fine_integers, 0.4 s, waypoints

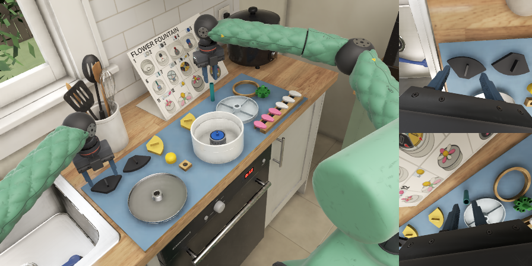R 925 -98 125, 0 0 -100, 0 -100 0, 29. L 694 407 60, 0 0 -100, 9 -100 0, 70. Camera -57 337 799, 70 -26 -67, -42 -90 -10
92516,-9776,12498,-31404,-42,-49,2866,69431,40709,5951,31337,1474,67,6967

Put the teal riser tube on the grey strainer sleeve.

92555,-10044,8254,-31407,-28,-51,2866,69527,40527,5974,31336,1469,67,6967
